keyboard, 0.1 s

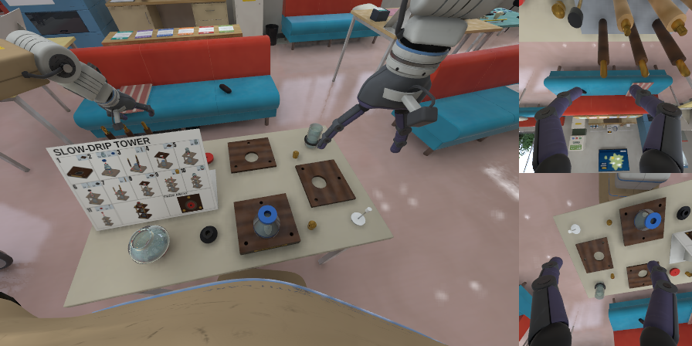R 203 264 260, 0 100 0, -100 0 7, 126, tips 0 -74 146, 0 74 147. L -439 407 547, -13 82 56, -97 0 -23, 72, tips 0 45 146, 0 -44 146. Base. Head 4 54. Camera 634, 0 81 58, 100 0 0

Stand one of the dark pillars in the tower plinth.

L> d2 f11 s1 x15 thumb 0 -12 0 index 0 12 0
